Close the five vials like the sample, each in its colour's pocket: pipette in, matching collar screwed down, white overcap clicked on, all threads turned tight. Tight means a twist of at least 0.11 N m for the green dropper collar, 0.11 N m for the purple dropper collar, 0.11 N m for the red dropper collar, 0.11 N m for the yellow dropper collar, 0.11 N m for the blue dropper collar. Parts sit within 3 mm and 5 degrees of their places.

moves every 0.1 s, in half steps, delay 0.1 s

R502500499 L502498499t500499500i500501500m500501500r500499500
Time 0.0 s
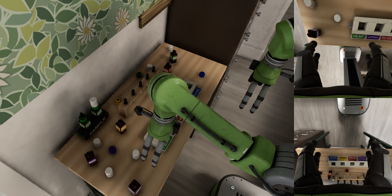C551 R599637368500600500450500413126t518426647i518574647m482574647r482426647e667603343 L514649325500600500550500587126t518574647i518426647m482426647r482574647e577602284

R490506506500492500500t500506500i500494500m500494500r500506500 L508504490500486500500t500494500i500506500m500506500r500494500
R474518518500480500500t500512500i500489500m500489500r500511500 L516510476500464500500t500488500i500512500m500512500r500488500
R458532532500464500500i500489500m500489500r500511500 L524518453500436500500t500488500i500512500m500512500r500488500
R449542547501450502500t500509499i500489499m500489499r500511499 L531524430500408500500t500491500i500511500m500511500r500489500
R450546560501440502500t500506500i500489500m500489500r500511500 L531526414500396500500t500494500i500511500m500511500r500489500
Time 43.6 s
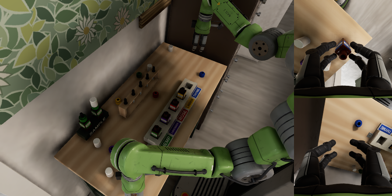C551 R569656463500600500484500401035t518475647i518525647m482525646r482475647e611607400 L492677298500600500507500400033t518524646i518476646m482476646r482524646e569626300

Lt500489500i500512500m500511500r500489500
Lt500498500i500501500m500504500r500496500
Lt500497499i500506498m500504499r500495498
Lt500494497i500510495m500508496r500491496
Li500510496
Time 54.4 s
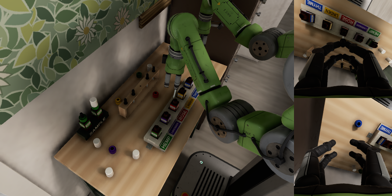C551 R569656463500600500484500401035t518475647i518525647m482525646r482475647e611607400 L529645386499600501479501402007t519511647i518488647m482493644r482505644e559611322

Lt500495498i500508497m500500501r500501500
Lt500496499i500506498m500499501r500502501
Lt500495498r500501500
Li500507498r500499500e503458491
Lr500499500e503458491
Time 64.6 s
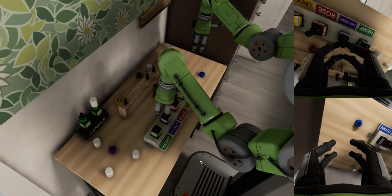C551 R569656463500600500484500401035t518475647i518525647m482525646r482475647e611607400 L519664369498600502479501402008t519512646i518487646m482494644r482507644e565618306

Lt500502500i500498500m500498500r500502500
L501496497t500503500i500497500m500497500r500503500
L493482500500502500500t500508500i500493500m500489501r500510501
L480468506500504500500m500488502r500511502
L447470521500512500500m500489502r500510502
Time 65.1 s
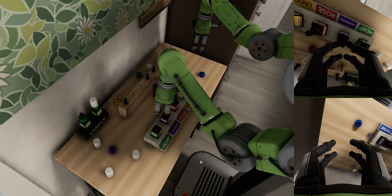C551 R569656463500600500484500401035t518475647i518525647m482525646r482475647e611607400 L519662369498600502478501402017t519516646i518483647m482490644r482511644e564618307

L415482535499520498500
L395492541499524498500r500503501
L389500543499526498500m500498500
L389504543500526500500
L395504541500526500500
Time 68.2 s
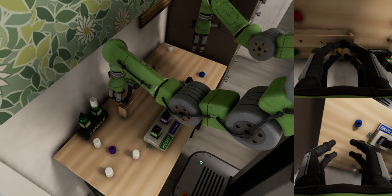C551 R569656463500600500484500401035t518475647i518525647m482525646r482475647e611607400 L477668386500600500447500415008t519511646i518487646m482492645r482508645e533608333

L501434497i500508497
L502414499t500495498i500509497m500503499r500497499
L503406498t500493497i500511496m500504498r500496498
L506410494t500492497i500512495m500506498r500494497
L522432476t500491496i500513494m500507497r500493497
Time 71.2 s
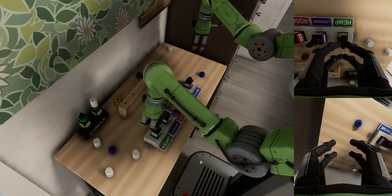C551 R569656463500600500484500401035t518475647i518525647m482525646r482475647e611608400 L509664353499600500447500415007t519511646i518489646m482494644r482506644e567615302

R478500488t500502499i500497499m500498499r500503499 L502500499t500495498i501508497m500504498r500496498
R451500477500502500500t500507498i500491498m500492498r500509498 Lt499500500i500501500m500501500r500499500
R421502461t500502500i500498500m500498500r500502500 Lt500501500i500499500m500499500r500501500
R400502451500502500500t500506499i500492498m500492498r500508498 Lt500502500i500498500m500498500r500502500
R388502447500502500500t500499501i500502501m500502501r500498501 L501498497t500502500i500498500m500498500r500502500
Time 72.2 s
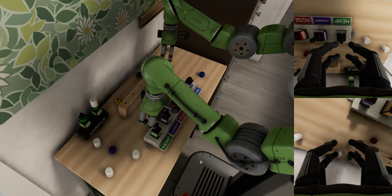C551 R525658443501600500480500402027t518478647i518522647m482522646r482479647e592607403 L507656352499600500447500415025t518521647i518480647m482483645r482517646e566613303

R412508458 L402468436m500496501r500503501
R436508468501502502500 L401494417
R464506483 L417514401r500501500
L436522396
L460520411498500501500
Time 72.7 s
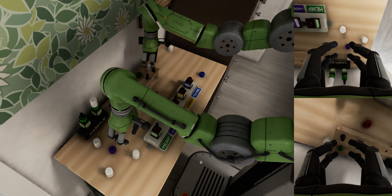C551 R507660435501600500479501402027t518478647i518522647m482522647r482479647e578603403 L483653331500600501447501415028t518522647i518478647m482478647r482521647e555608306

L481516436
R503498501498500501500 L494510466
hold
hold
R503500501
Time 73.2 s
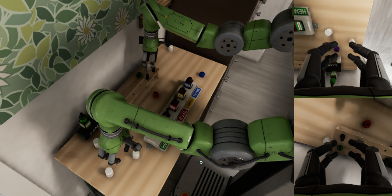C551 R507660435500600500479500402027t518478647i518522647m482522647r482478647e578603404 L479656320500600500447500415028t518522647i518478647m482478647r482522647e553609304

L503498501500500500500
hold
L503498498
R504498499
R504498499
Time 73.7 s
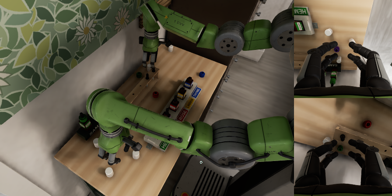C551 R508660435500600500479500402027t518478647i518522647m482522647r482478647e578604404 L479656320500600500447500415028t518522647i518478647m482478647r482522647e553609304

hold
hold
R504514499
R504528499
R504536499
R503532501
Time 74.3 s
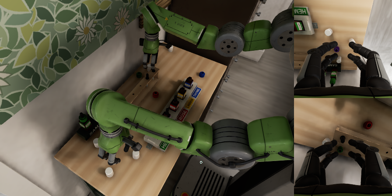C551 R508663435500600500479500402027t518478647i518522647m482522647r482478647e578605403 L478656320500600500447500415028t518522647i518478647m482478647r482522647e553609304

R504520499
hold
R502498499
hold
hold
hold
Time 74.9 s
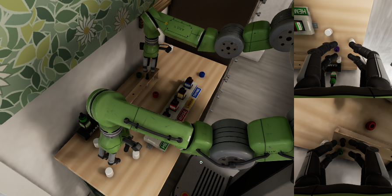C551 R508668435500600500479500402027t518478647i518522647m482522647r482478647e579606403 L479656320500600500447500415028t518522647i518478647m482478647r482522647e553609304

hold
R501498502
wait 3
Rt500506500i500494500m500494500r500505500
Rt500511500i500489500m500489500r500511500
R502500499t500503499i500496499m500496499r500504499
Rt500506498i500490497m500490497r500510497
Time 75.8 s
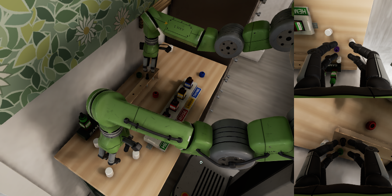C551 R508668435500600500479500402018t518483647i518518647m482518647r482482647e578606403 L478656320500600500447500415028t518522647i518478647m482478647r482522647e553609304

Rt500503500i500497500m500497500r500503500
Rt500501500i500498500m500498500r500502500
Rt500504499i500494498m500495499r500505499
Rt500507496i500488494m500490495r500510495
R503486501t500508496i500487494m500489495r500511495e498502501 Le498492501
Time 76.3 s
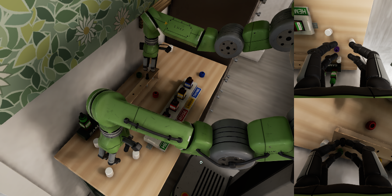C551 R508668435500600500479500402010t518487646i518512646m482511646r482489646e578606403 L479656320500600500447500415028t518522647i518478647m482478647r482522647e553609304

R503460501t500510496i500487495m500491496r500509496
R502434499t500509497
R502414499
R503404498
R508408497
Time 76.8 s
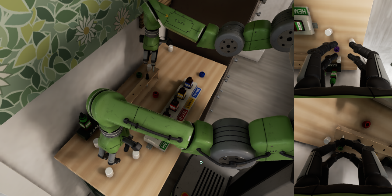C551 R508655435500600500479500402007t518488646i518511645m482506643r482494643e578603403 L478656320500600500447500415028t518522647i518478647m482478647r482522647e553608304

R531430489
R567464477
R598490466
R615506460
R621514458
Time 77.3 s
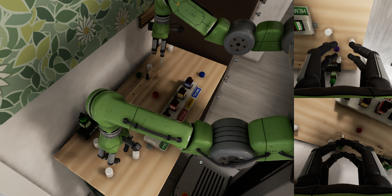C551 R520641431499600500479500402007t518488646i518511645m482506643r482494643e588601400 L478656320500600500447500415028t518522647i518478647m482478647r482522647e553608304

R621520458
R607520462
R584518471
R554512481
R528508491
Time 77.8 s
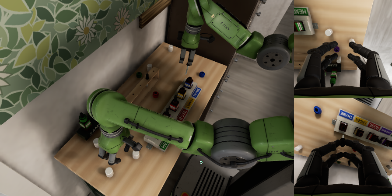C551 R548645421499600500479500402007t518488646i518511645m482506643r482494643e613607388 L479656320500600500447500415028t518522647i518478647m482478647r482522647e553608304

hold
hold
hold
hold
hold
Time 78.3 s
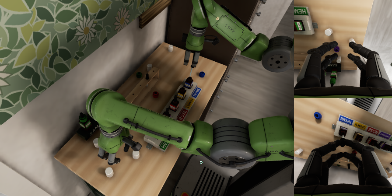C551 R551646420500600500479500402007t518488646i518511645m482506643r482494643e616607387 L478656320500600500447500415028t518522647i518478647m482478647r482522647e553608304

hold
R505508497503500501500
R508518497504500502500
R506528498e513514494
R502538499e509510496
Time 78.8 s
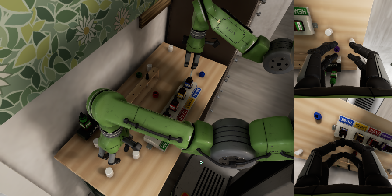C551 R552648419499600501479501402007t518488646i518511645m482506643r482494643e618609386 L478656320500600500447500415028t518522647i518478647m482478647r482522647e553608304

R502550499e507520496 Le500500500
R503558501
R503552501
R502540499
R502522499
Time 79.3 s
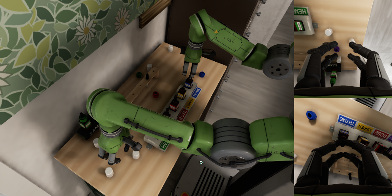C551 R552662420500600501479501402007t518488646i518511645m482506643r482494643e619614385 L479656320500600500447500415028t518522647i518478647m482478647r482522647e553608304

R502506499
hold
hold
Rt500505499i500494498m500496499r500503499
R503500501t500499500i500499500m500499500r500501500
Ri500501500m500501500r500499500
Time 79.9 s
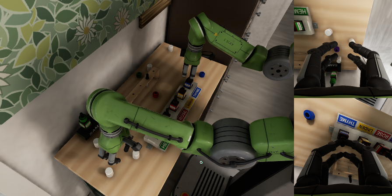C551 R552664419499600501479501402008t518488646i518511646m482506644r482494644e620615385 L479656320500600500447500415028t518522647i518478647m482478647r482522647e553608304

Rt500498500i500502500m500502500r500498500
R502498499t500498500i500502500m500502500r500498500
R500496500t500497500i500503500m500503500r500497500
R490482499500502500500t500493500i500507500m500510501r500490501
R474468501500506500500i500507500m500511502r500489502
R434470506500514500500i500506500m500510502r500490502
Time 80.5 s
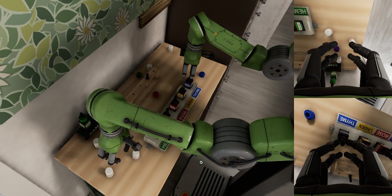C551 R551662419499600501478501402016t518483646i518515646m482511644r482490644e619615385 L479656320500600500447500415028t518522647i518478647m482478647r482522647e553608304

R396482509500520500500i500504501m500506502r500493502
R375492511500524500500t500499500
R371500512498526501500m500502501
R371504512498526501500
R377504510499524503500m500501500
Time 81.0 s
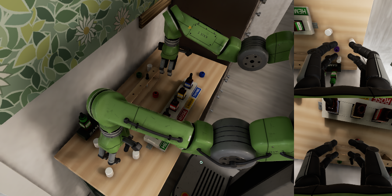C551 R524659422501600501461501408028t518478646i518522647m482521647r482479646e595611394 L478656320500600500447500415028t518522647i518478647m482478647r482522647e553608304

R399504507499520503500
R427502506499516503500
R462502504
R487500502
hold
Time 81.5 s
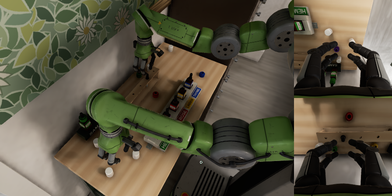C551 R500660424501600500447501415028t518478646i518522647m482522647r482479647e573604400 L478656320500600500447500415028t518522647i518478647m482478647r482522647e553608304

hold
hold
hold
R503516501
R503530501
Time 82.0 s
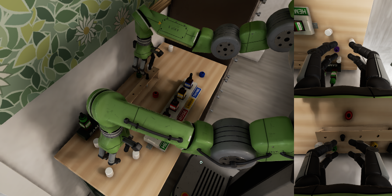C551 R500660424500600500447500415028t518478646i518522647m482522647r482479647e573604400 L479656320500600500447500415028t518522647i518478647m482478647r482522647e553608304

R504534499
R504530499501502502500
R503520498
hold
hold
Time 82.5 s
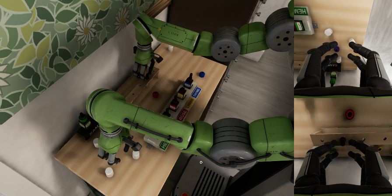C551 R500668424500600500446500416028t518478646i518522647m482522647r482479647e574607399 L478656320500600500447500415028t518522647i518478647m482478647r482522647e553608304

hold
Rt500502500i500497500m500497500r500503500
Rt500508500i500491500m500491500r500508500
Rt500511500i500489500m500489500r500511500
Rt500502500i500495499m500495499r500504499
Rt500506498i500490496m500490496r500510496
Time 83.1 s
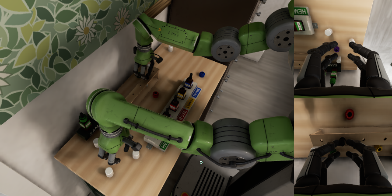C551 R500668424500600500446500416012t518486646i518514647m482514647r482486647e574607399 L478656320500600500447500415028t518522647i518478647m482478647r482522647e553608304

Rt501500500i500499500m500497500r500503500
Rt500505499i500495499m500495499r500505499
Rt500507498i500490497m500493498r500507498
R503494501t500510496i500484493m500488494r500512495
R503474501m500490495
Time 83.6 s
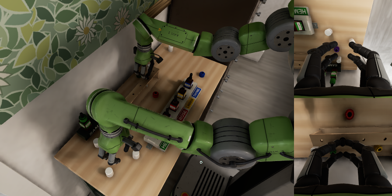C551 R500668424500600500446500416008t518487646i518511646m482507645r482493644e574607399 L478656320500600500447500415028t518522647i518478647m482478647r482522647e553608304

R503448501t500510496m500491496
R503422501
R502406499
R503406498
R513416494
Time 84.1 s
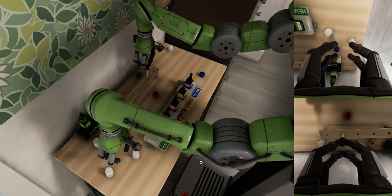C551 R500650424499600501446500416007t519488646i518511646m482506644r482494644e573603400 L478656320500600500447500415028t518522647i518478647m482478647r482522647e553608304

R544446480
R579476464
R605500452e592512465 Le498502501
R613510446
R615518445
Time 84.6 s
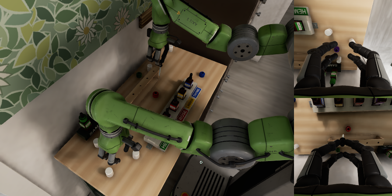C551 R517641416499600501446500416007t519488646i518511646m482506644r482494644e586602395 L478656320500600500447500415028t518522647i518478647m482478647r482522647e553608304

R609522447
R589518457
R565516468
R537510483
R517506493
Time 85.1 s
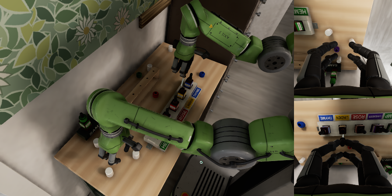C551 R540645404499600501446500416007t519488646i518511646m482506644r482494644e611607386 L479656320500600500447500415028t518522647i518478647m482478647r482522647e553608304

hold
Re502480499
hold
hold
R503506498501500502500e506498498 Le500502500
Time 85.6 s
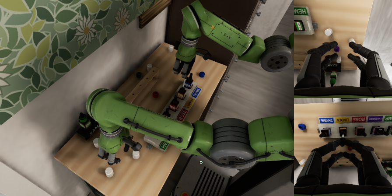C551 R541646404500600500446500416007t519488646i518511646m482506644r482494644e613606386 L478656320500600500447500415028t518522647i518478647m482478647r482522647e553608304

R505516497504500502500
R505528497
R502538499
R500548500
R503556501
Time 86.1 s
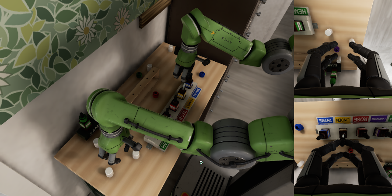C551 R541653404499600502446501416007t519488646i518511646m482506644r482494644e614609385 L479656320500600500447500415028t518522647i518478647m482478647r482522647e553608304

R504552499
R503540498501500502500
R502520499
hold
hold
